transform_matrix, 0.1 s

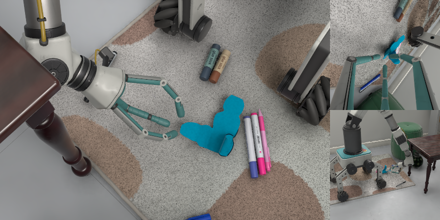R 429 -28 76, -28 71 -65, -13 64 75, 33, tips 0 -23 199, 20 12 199, -20 11 199. Base. Camera 662 149 916, -27 -23 -93, -60 80 -2
matrix: -0.951 -0.134 -0.279 0.429 -0.298 0.643 0.706 -0.028 0.085 0.754 -0.651 0.076; gripper: 0.033; thumb: 0.000 -0.023 0.199; index: 0.020 0.012 0.199; middle: -0.020 0.011 0.199
base: 0.000 0.000 0.000

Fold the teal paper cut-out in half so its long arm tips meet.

matrix: -0.958 -0.081 -0.274 0.428 -0.260 0.642 0.721 -0.026 0.117 0.763 -0.636 0.073; gripper: 0.034; middle: -0.021 0.012 0.199
